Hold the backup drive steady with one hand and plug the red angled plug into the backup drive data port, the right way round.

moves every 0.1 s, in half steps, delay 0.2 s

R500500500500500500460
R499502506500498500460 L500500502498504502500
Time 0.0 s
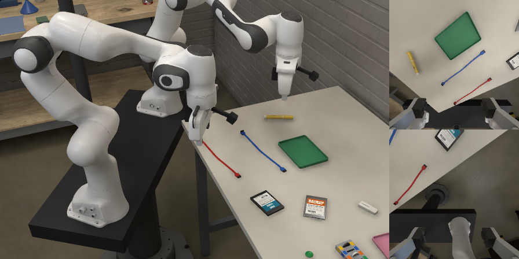C534 R498713553500600500475500403080e381640573 L573718622500600500475500403080e489650707

R499506516500496500460 L499502504493508503500
R498516538500492500500 L498504508484518507500
R496524560500486500460 L498508512475530511500
R494532578500480500476 L498510520467540511500
R494536589500476500500 L496510522459546512500
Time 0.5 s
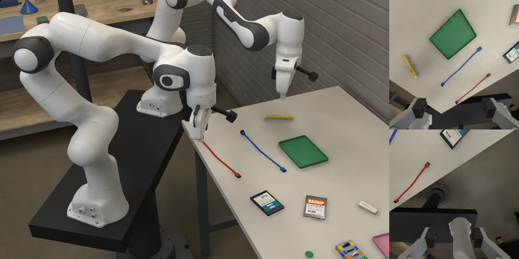C534 R497716559500600500480500402040e380640573 L573718623496600492464491407080e489649709

R494540597500476500500 L495510523453548509500
R494540599500476498500 L497512524452548506500
R492540596502476498500 L495510523448548503500
R494540597502476500500 L495510523445546499500
R494540599502476500500 L497510526444540494500
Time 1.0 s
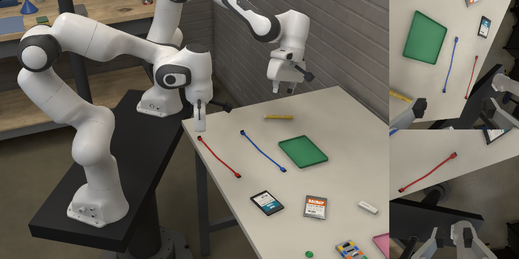C534 R495727587500600500504500400027e382640570 L571722630474586456428452449080e489645719

R494540599500476500500 L497510526442538494500
R494540597502476500500 L497510524440536492500
R494540597502476498500 L499512526439532487500
R492540596502476498500 L497510526438528485500
R494540599502474500500 L495508525436524483500
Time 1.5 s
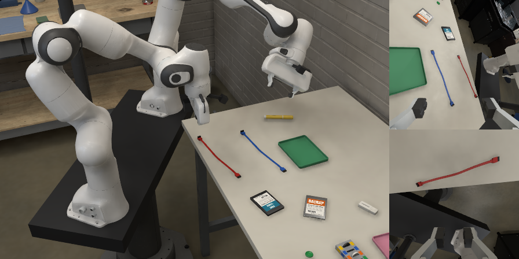C534 R493738614500600499527500404027e394636571 L570724637459556428415448508080e494646725

R496552595502476500500 L499510526434518482500
R496568589502478498500 L497510526434516482500
R495586574502482498500 L497508524441512481500
R497598554502488500500 L499508522446506485500
R498586530502492500500 L499504516459502489500
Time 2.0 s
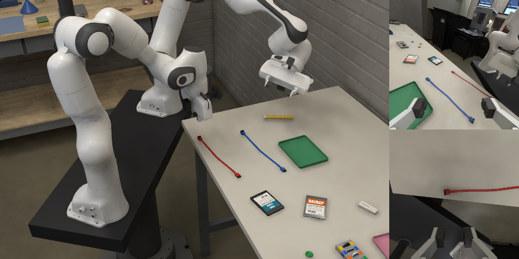C534 R492752637500600499545499411027e411635576 L569727643452520415413479544080e502651729

R500558512502496498500 L500504510475502493500
R500530502 L497500505487502495500
hold
R502502500
R500500500 L500500500500500502500
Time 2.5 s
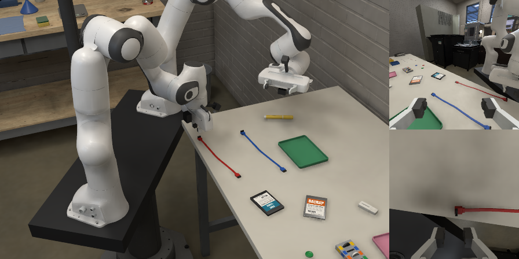C534 R491768643500600500550500413027e432639580 L569727646451500413413501550080e508655733

hold
hold
hold
R502504500
R502510498
R502520498
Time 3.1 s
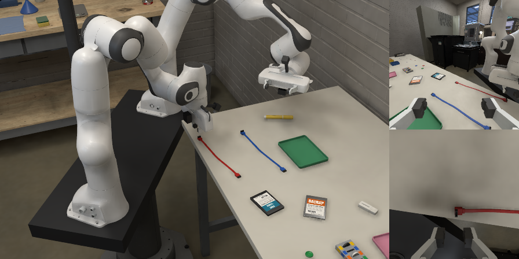C534 R491768643500600500550500413027e432639580 L569727646451500413413500549080e509656733

R502528498
R504532499
R505530497
R502522498
R502512498500500500474
